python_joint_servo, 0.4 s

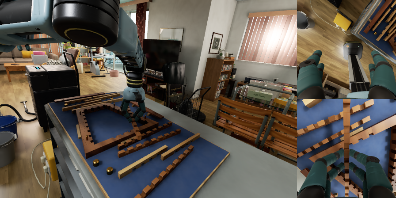R joints 43 104 -62 110 -86 70 67, 336 -491 86, -2 1 -100, -52 86 2, 6, tips 19 -10 130, 19 12 131, -19 11 130, -19 -11 130. L joints 119 47 -93 115 -65 98 -20, 385 143 308, 0 0 -100, 0 -100 0, 112, tips 19 66 131, 19 -66 131, -19 -66 131, -19 66 131. Torso joints 747. Base. Camera -172 -666 372, 91 21 -35, 25 -97 8
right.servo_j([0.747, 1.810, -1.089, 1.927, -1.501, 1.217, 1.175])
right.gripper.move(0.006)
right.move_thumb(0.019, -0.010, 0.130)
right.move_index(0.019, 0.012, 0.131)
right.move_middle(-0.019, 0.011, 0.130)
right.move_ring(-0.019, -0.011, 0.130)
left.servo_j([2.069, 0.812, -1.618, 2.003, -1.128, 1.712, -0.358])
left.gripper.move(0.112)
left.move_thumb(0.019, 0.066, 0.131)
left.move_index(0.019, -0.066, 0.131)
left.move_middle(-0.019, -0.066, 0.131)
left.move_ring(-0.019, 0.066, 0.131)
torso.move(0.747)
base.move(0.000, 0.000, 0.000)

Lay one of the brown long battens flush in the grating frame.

right.servo_j([0.776, 1.522, -0.967, 1.913, -1.655, 1.409, 1.061])
right.gripper.move(0.000)
right.move_thumb(0.019, 0.006, 0.122)
right.move_index(0.019, -0.016, 0.115)
right.move_middle(-0.019, -0.016, 0.115)
right.move_ring(-0.019, 0.015, 0.115)
